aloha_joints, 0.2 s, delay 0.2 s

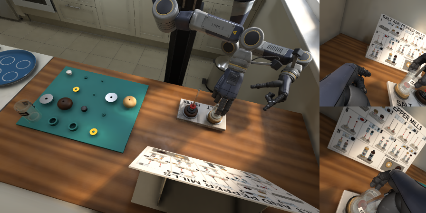R joints -37 71 -65 40 22 -86 90, 504 234 968, 0 6 -100, 96 -26 -1, 66, tips 15 6 124, 24 87 125, 6 87 125, -10 41 65, -21 39 59. L joints 79 15 -18 84 71 -93 -11, 403 391 951, 30 -81 -50, -94 -34 0, 72, tips 15 12 123, 15 -106 124, 6 -44 74, -10 -40 66, -22 -39 59. Torso joints 651. Base. Camera 928 48 1463, -57 -8 -82, -24 97 7
[1.371, 0.263, -0.307, 1.473, 1.246, -1.627, -0.199, 0.75, 0.015, 0.012, 0.123, 0.015, -0.106, 0.124, 0.006, -0.044, 0.074, -0.010, -0.040, 0.066, -0.022, -0.039, 0.059, -0.648, 1.235, -1.129, 0.697, 0.390, -1.508, 1.571, 0.69, 0.015, 0.006, 0.124, 0.024, 0.087, 0.125, 0.006, 0.087, 0.125, -0.010, 0.041, 0.065, -0.021, 0.039, 0.059, 0.651, 0.000, 0.000, 0.000]

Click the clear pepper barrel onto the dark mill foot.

[1.371, 0.263, -0.307, 1.472, 1.245, -1.627, -0.200, 0.75, 0.015, 0.012, 0.123, 0.015, -0.106, 0.124, 0.006, -0.043, 0.075, -0.010, -0.040, 0.066, -0.021, -0.039, 0.060, -0.624, 1.294, -1.118, 0.756, 0.419, -1.591, 1.541, 0.68, 0.015, 0.006, 0.124, 0.023, 0.087, 0.125, 0.006, 0.087, 0.125, -0.010, 0.040, 0.066, -0.022, 0.039, 0.060, 0.652, 0.000, 0.000, 0.000]
